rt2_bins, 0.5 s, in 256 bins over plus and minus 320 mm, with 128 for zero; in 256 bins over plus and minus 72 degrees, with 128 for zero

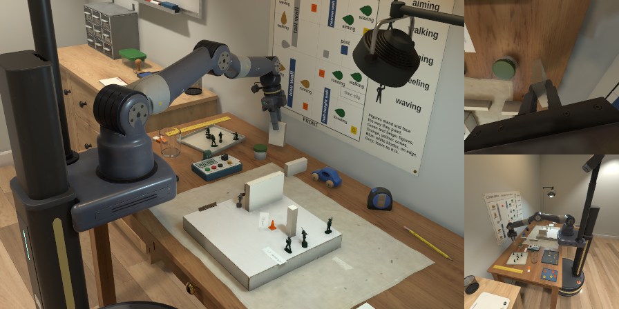R 737 146 104, 9 -19 -98, 90 43 -1, 19. Base. Camera -451 -1126 861, 54 71 -45, 80 -60 2

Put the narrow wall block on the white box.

0 128 128 145 128 128 128 219 128 128 128
